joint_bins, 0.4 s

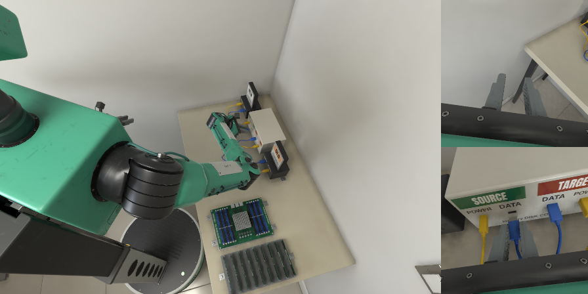R joints 37 25 -65 69 -7 -84 -72, 672 -319 47, 46 -66 -59, -82 -57 0, 16. L joints 26 60 -82 135 -23 -66 -93, 425 207 191, 81 -14 -57, -17 -99 0, 27. Torso joints 883. Base. Camera -34 -439 1019, 49 18 -85, 36 -93 0

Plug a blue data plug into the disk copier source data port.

130 129 129 124 129 133 127 0 128 128 128 128 128 128 128 62 128 128 128 128
